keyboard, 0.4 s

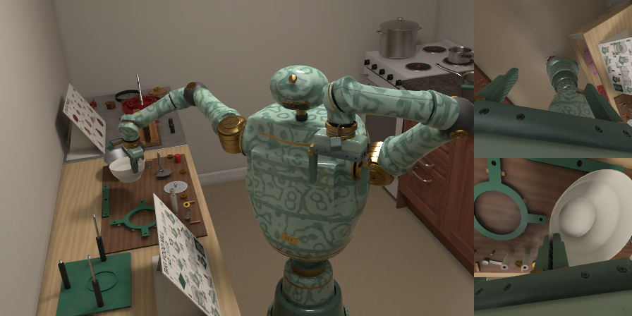R -480 993 1821, -8 99 12, -56 -14 82, 3. L 195 623 1022, -4 100 -6, -86 0 51, 110. Base. Camera 1168, -3 47 88, 100 6 0

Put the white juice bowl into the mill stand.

R> d1 r59 s104 i1 q23 j1 x3
